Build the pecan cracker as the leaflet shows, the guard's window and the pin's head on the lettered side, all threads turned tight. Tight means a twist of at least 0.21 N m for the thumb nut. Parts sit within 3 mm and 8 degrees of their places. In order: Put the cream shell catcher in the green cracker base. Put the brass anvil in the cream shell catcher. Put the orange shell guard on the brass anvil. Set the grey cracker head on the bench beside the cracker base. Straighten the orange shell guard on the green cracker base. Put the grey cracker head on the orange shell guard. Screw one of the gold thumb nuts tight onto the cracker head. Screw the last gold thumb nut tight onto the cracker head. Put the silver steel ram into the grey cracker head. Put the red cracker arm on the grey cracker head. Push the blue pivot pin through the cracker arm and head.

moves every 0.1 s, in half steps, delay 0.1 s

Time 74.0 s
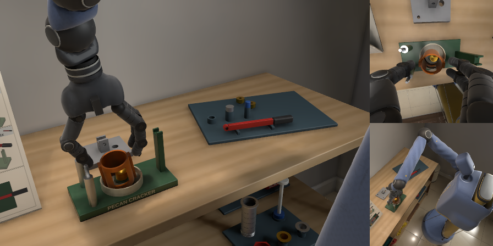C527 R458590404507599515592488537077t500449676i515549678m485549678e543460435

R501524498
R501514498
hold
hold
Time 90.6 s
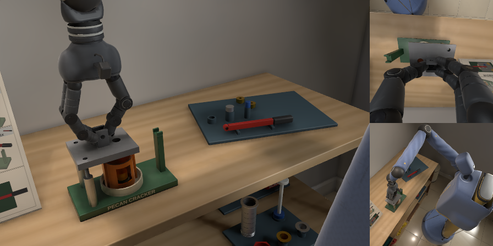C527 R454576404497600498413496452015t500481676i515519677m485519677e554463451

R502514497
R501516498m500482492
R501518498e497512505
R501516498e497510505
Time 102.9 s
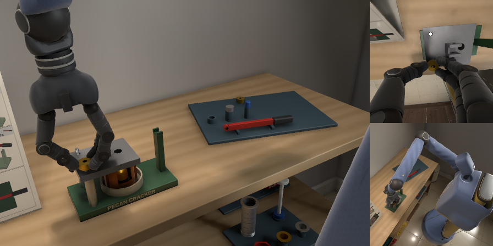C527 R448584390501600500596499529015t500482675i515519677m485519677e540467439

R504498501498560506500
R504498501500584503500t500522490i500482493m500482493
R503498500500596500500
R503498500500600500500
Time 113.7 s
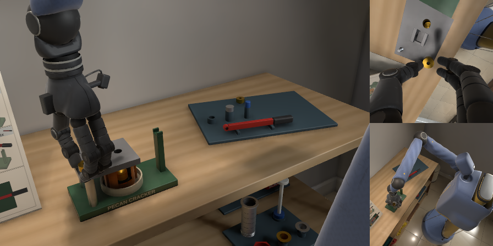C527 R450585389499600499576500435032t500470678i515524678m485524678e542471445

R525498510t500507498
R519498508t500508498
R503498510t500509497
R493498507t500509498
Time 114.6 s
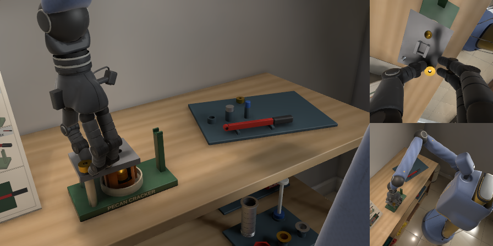C527 R451585393499600499576500435024t500478676i515524678m485524678e544471447

R497496518t500499500
R496498517t500498501
R493500500t500497501
R485498487t500497501
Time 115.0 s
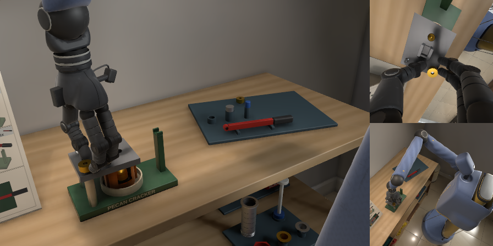C527 R451585395499600499576500435027t500477676i515524678m485528679e544471447

R475498483m500495500
R473498479m500494499
R480498469m500492498
R483498468m500493498
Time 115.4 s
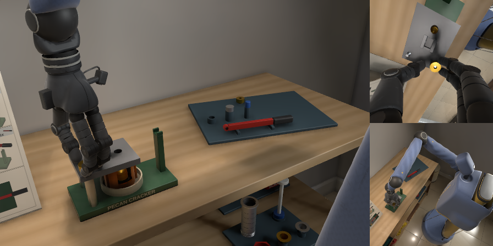C527 R446585391500600499576500435030t500474676i515528679m485526679e539471442

R477498474i500495498m500498499
R492498480i500494498m500501500
R529498484i500492498m500502501
R543498494
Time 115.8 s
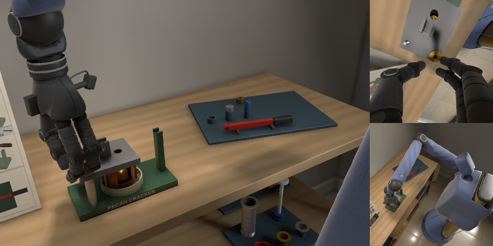C527 R444585386500600499576500435027t500474676i515526678m485522677e538471441

R529496511i500499500
R516498519i500501500m500501500
R516500519t500504499
R521500515t500506499
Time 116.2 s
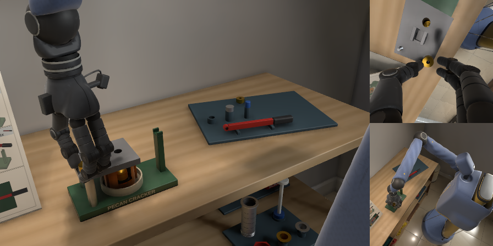C527 R449585388499600499576500435031t500470678i515523678m485524678e542471445

R525498510t500507499
R517498517t500508498
R498498530t500510498e508496506
R486498527t500508498e500498497
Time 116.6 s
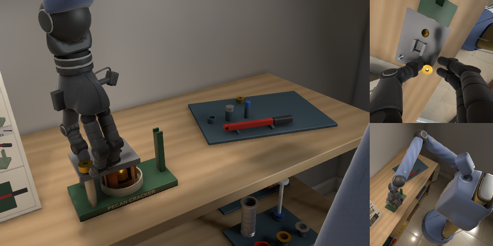C527 R452585394499600499576500435026t500476676i515524678m485524678e545470448

R483498503t500501500
R483500486t500497500i500501500
R475498483t500496501m500495499
R473498479
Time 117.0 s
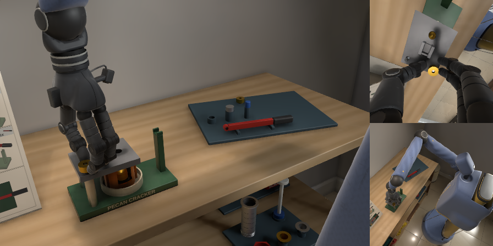C527 R449585393500600499576500435027t500476676i515524678m485529679e542471445

R479498471m500493498
R483498468i500498500m500494498
R477498474i500495500m500499500e477514481
R492498480i500494500m500501501e490506490
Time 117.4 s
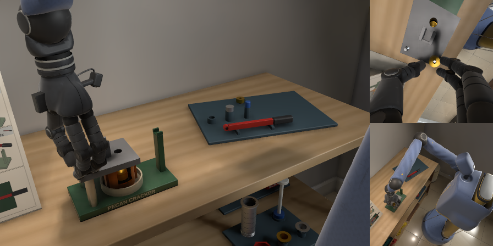C527 R444585388500600499576500435028t500475677i515529679m485522677e537472440

R529498484i500492499m500502501e512494511
R545498495
R529496511i500499499
R515498520i500501500
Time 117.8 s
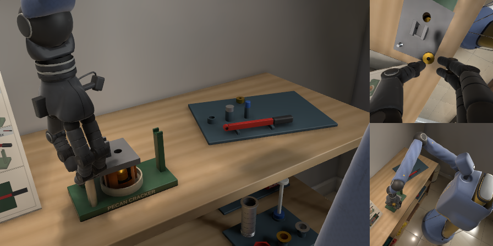C527 R448585386499600499576500435029t500471678i515522678m485524678e540471443

R515500520i500502500
R521498515t500506498
R526498508
R519498508t500508498
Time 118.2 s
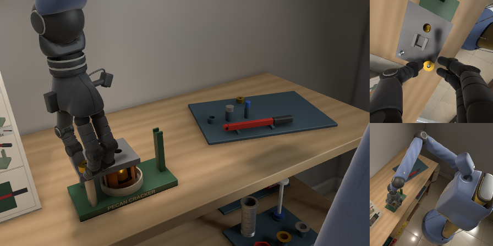C527 R451585390499600499576500435032t500469678i515524678m485524678e543470446

R500498510t500509497
R485498504501478498500t500509497
R475498490501442498500t500506498
R478498482500416500500e489470460
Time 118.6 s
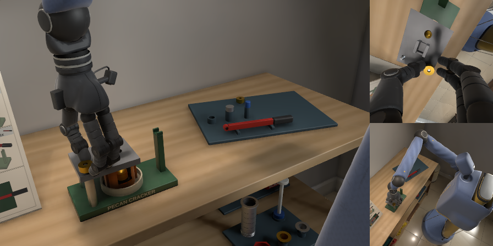C527 R450585392500600500587500452026t500476676i515524678m485524678e542469444

R489498488500406500500e500464466
R499498494499406502500t500502500e507464473
R503498500499406502500
R503496500499428502500t500500501
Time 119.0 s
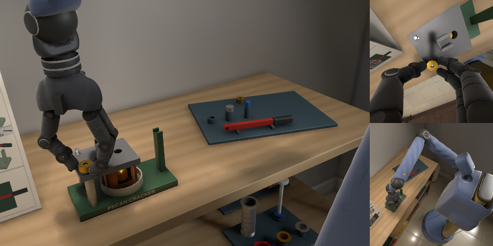C527 R448585390500600499599500512024t500478675i515524678m485524678e543460436

R502496497500466500500
Rt500499500
Rt500499500
Rt500498500
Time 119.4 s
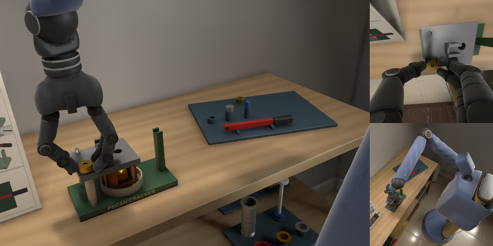C527 R448585390500600500594500535025t500476676i515524678m485524678e543459434

R501498498499504502500t500504500i500495500m500495500
R500498497500508503500
R500498500502512501500i500495500m500495500
R501498498500516500500t500500499i500499500m500499500
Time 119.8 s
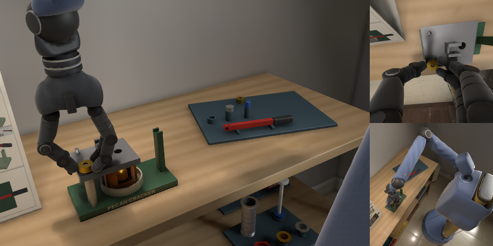C527 R448585390499600500595501530019t500479677i515521678m485520678e543459435

R501498498500538500500t500509496i500493497m500493497
R500498500500574500500t500517493i500487495m500487495
R500498500500596500500t500523490i500482493m500483493
R502498501500600500500t500523489i500481492m500483493
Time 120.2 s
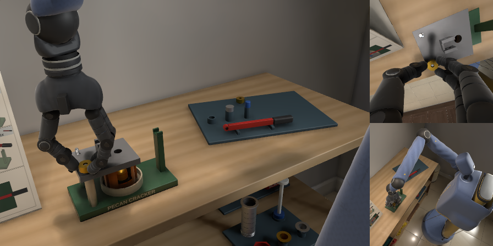C527 R448585390499600499600501491016t500481675i515520678m485518677e542466440

R503498500500598500500t500523489i500480492m500483493e493538524
R503496500500598500500
R504496501501598498500t500523490
R504498498501598498500
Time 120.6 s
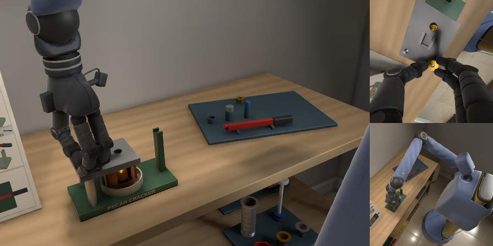C527 R448585391499600499566500425014t500481675i515519678m485517677e540474446

R504496498500596500500
R504496498500564500500
R504498498500526500500
Rt500522490i500481493m500485494
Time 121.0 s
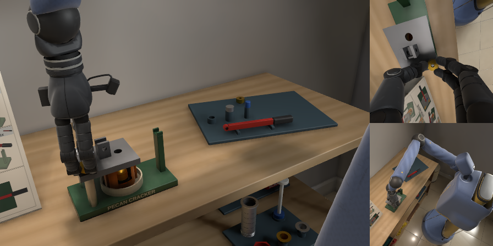C527 R448585391499600500515500401014t500481675i515519678m485517677e539480449

R502496497i500482493
Rt500520491i500484494m500487495e500494497
R503496495500494500500t500508497i500493498m500494498e502486494
R503496495500490500500t500499500i500501500m500501500e505478489
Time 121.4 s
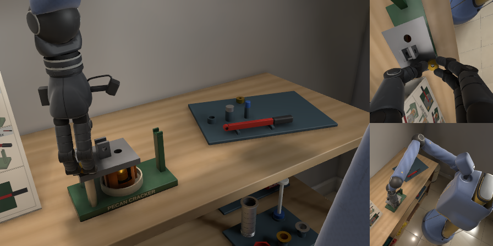C527 R448585391499600500515500401015t500481676i515519678m485517677e540478448

R503498495500486500500t500498500i500502500m500502500e507470483
R502498497500478500500t500498500i500503500m500503500
R502498497500452500500i500503500m500503500e506474487
R501498498500420500500
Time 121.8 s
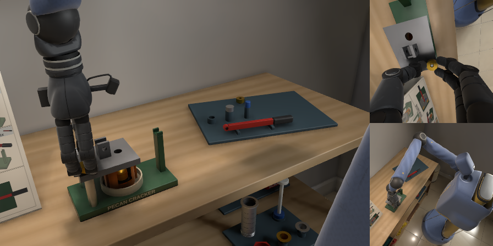C527 R448585390500600500529500404021t500476676i515521678m485519677e541472444

R501496498500408500500t500500499
R501498498500412500500
R501498498499414502500t500501499e506484492
R501496498499408502500
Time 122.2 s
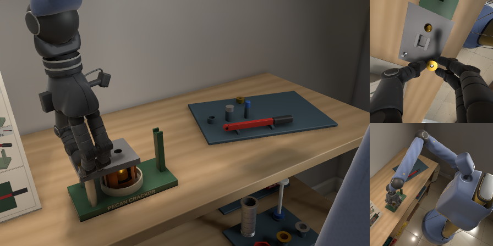C527 R448585390500600500582500443023t500476676i515523678m485521677e542465440

R501498498500402500500
R502498497500406500500
R502498497500414500500
R501496498500430500500e504486491
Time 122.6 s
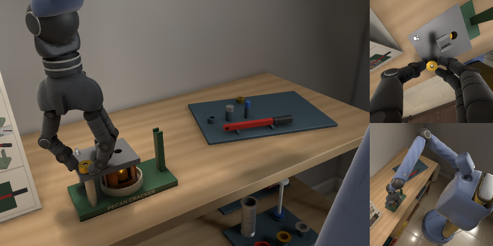C527 R448585390500600500599500511023t500476675i515523678m485521677e543458434

R501496498500462500500
hold
hold
hold
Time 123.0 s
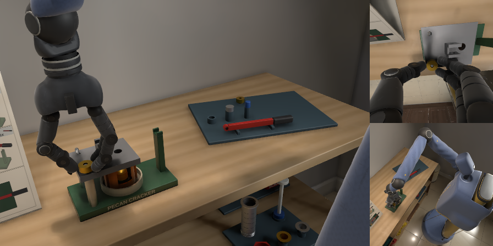C527 R448585390500600500594500535023t500477675i515523678m485521677e543458433

hold
hold
R502498497
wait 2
R500496497500504500500t500500501i500498500m500499501
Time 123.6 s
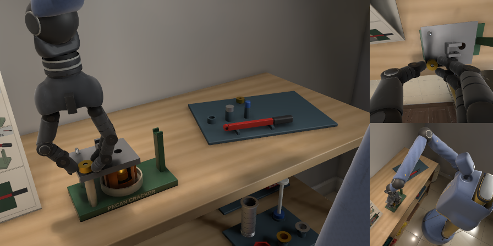C527 R448585390500600500594500535023t500477675i515523678m485521677e543458433

R500496497500510500500t500502501i500495500m500497501
R500498497500516500500
R500498500500524500500t500504501i500501500m500496500
R500498500500552500500t500504501m500500499
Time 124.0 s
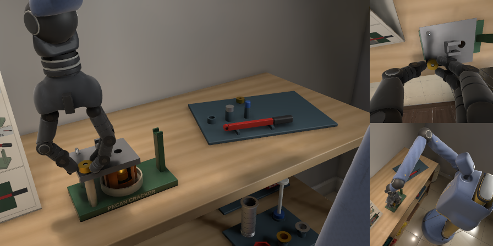C527 R448585390500600500597500526020t500478676i515521678m485520678e543459435

R500500500500584500500t500508497i500492497m500492497
R502500501500598500500t500515493i500484495m500486495
R503500502500598500500t500520489i500479492m500482493
R503498500502598501500t500520490i500482493m500485494e493536524
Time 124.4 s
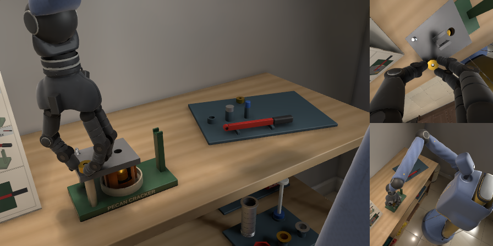C527 R448585390499600499594500465015t500480676i515520678m485516677e541468442

R503498500503592500500t500521491i500482494
R503496500501558498500t500522490i500481493m500485494
Rt500523489i500480493m500484494
hold
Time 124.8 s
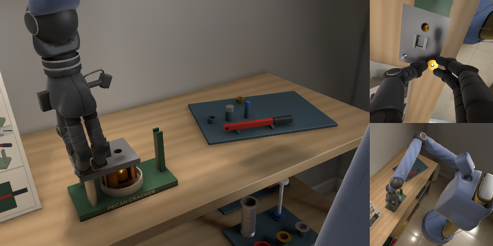C527 R448585391500600500562500422014t500480676i515519678m485515677e540473444

Rt500520491i500482494m500487496
R504498498500504500500t500522490i500481493m500486495e503498502
R504498498500528500500e507482493
R504498501500550500500t500521491i500482494m500487495
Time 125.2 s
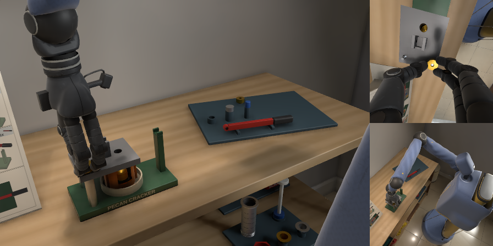C527 R448585391500600499555500416014t500480676i515519678m485515677e541471443

R504498498500538500500e502502504
Rt500520491i500484494m500488495
R504498498t500519492m500489496
hold
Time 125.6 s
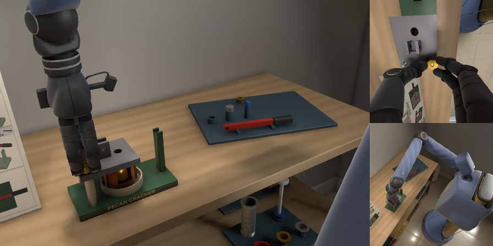C527 R448585391500600499540499408014t500480676i515519678m485515677e541471443

R504498498502504501500t500518492i500485494m500490496
R504498498502530501500
R504498498500550500500e503494500
R504498498500536500500
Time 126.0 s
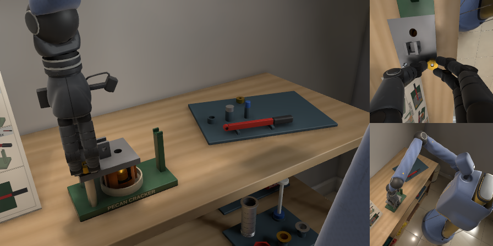C527 R448585391499600500521500402015t500480676i515519678m485515677e541470443

R504498498500514500500e502492497
R504498498t500520491i500485494m500489496
hold
Rt500516494i500488496m500491497
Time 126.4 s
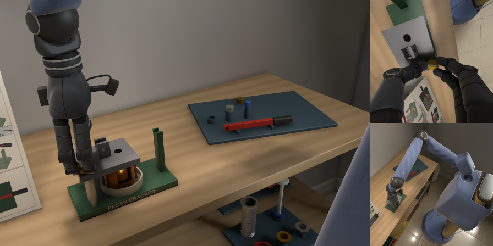C527 R448585391500600500515500401015t500480676i515519678m485515677e541469443

R505498496500496500500t500505498i500496499m500497499
R503498495500490500500t500499500i500501500m500501500
R503498495500484500500t500498500i500502500m500502500
R505498496500474500500t500498500i500504500m500504500
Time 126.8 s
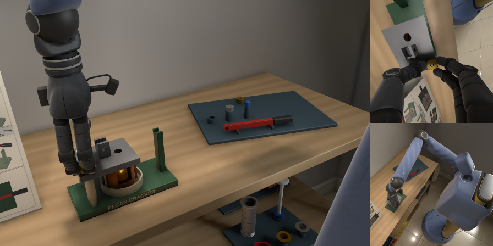C527 R448585390500600500521500402019t500477676i515520678m485516677e541468442

R504498498500446500500t500498500m500504500
R501498498500416500500e506470477
R500498497500402500500t500499499m500502500
R500496497500398500500m500501500
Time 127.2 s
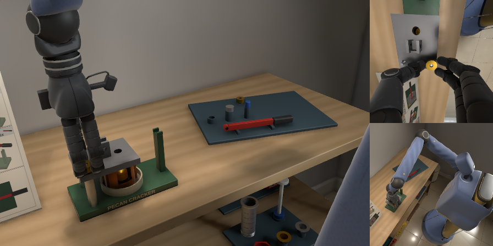C527 R448585390500600500563500422024t500475677i515523678m485519677e542462437

R501496498499402502500t500501500i500501500m500504500e505484489
R501498498499412502500t500500501e504494498
R501500498499416502500e499504504
R502498497500416500500e499504504
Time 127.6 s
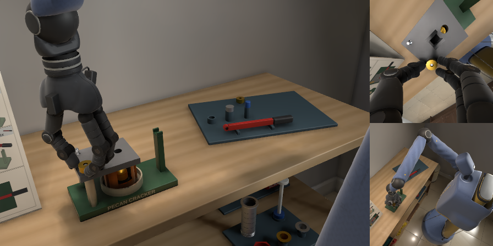C527 R448585390500600499600500491026t500475677i515524678m485523677e543459435

R502498497500418500500m500501501e499506504
R501496498502436501500e499512509
R501496498502470501500
R501498498500494500500
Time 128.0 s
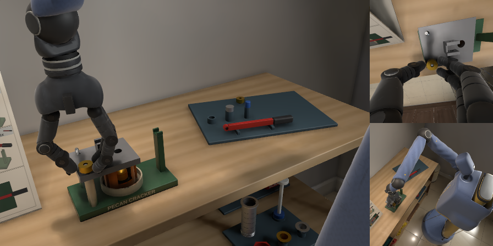C527 R448585390499600500594501534027t500474677i515524678m485524678e543461436

hold
hold
R500498497500504500500t500505500i500495500m500494500
R500498497500510500500
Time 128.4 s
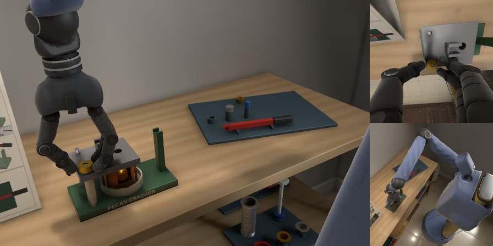C527 R448585390500600500594501534025t500475677i515523678m485523678e543461436

R500498497500516500500t500505500i500495500m500494500
R501496498500524500500t500502499i500498499m500498499
R501498498500550500500t500509496i500493497m500493497
R500498500500576500500t500515493i500488495m500488495
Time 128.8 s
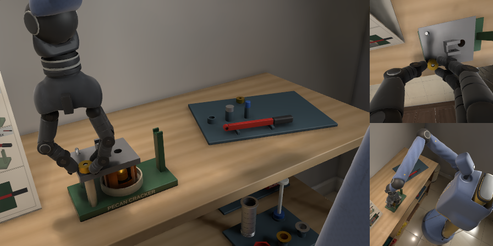C527 R448585390500600499599500511018t500479676i515521678m485519678e542464438

R502498501500588500500t500518492i500485495m500487495
R503498500500584500500t500522490i500482493m500484493
R502496497500554500500t500523490m500482493
hold
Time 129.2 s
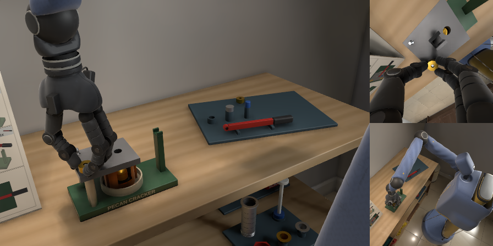C527 R448585391499600499591500460015t500481676i515518677m485519678e541471444

hold
hold
R501496496500530500500
R501496496500554500500e496506502
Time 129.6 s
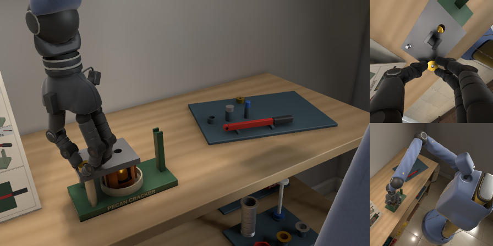C527 R448585391499600500586500449015t500481676i515518677m485518677e541472444

R501498496500540500500
R502498497500516500500e500496497
hold
Rt500522490m500485494
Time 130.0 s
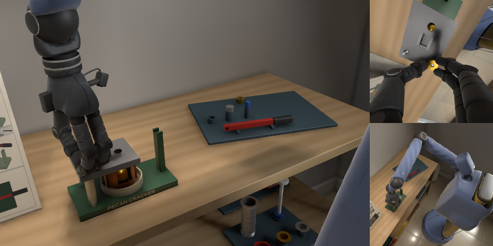C527 R448585391499600500576500435014t500481676i515518677m485516677e541470443

R502496497t500517493i500488496m500489496
Rt500506498i500496499m500496499
R502494497t500499500i500501500m500501500
R502492497t500498500i500502500m500502500
R501490498t500497500i500503500m500503500
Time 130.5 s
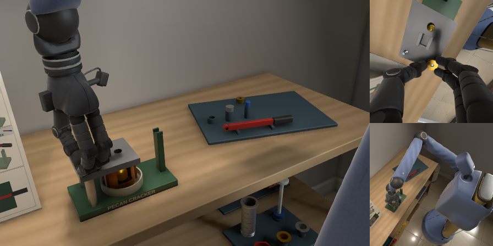C527 R448584390499600499576500435019t500478676i515520678m485518678e541470443

R501480498
R503468500i500502500m500502500
R507450507m500503500
R517438522t500499500m500504500e535448493
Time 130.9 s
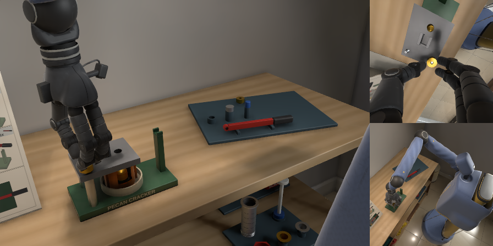C527 R448578391499600499575500434023t500476676i515523678m485521678e543467443

R540444550500502500500i500501500e560434508
R561456580t500499500i500501500e577452540
R573474598500502500500t500499500
R578488604
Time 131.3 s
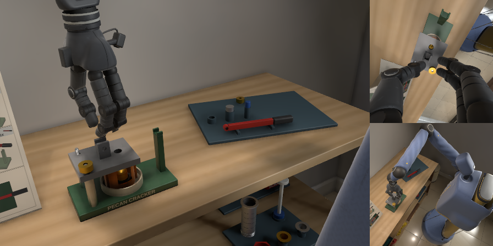C527 R460569407499600500575501433026t500475676i515524678m485524678e560456450

R578494604500502497500
R578496601e587494561
R576498600501502498500e587496554
R576500600e586500551
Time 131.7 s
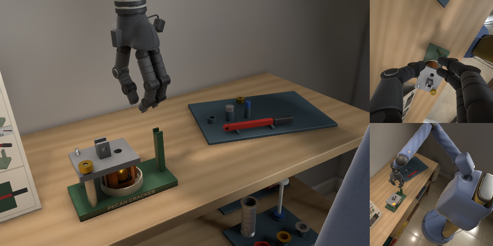C527 R477568430499600499574500432027t500475676i515524678m485524678e580455464

R577506603501502498500e585506550
R575512602e583508546
R575516599501502498500e579512544
R575520599501504498500e579514541
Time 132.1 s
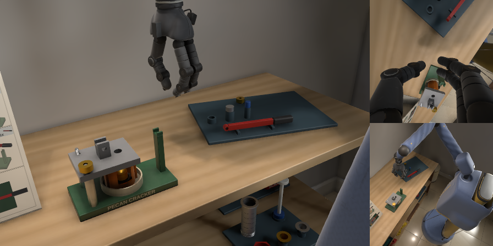C527 R497571456499600499573500431027t500475676i515524678m485524678e600456475

R573524598e577518537
R573528598501502498500e573522535
R573532598501502498500e570526532
R571536597e567528530
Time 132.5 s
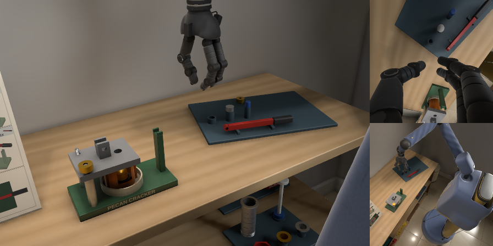C527 R513579478499600499571500430027t500475676i515524678m485524678e617461483

R573538595501502498500e565530529
R571538594e562530527
R570540596503502500500
R569540593503504500500e560548530
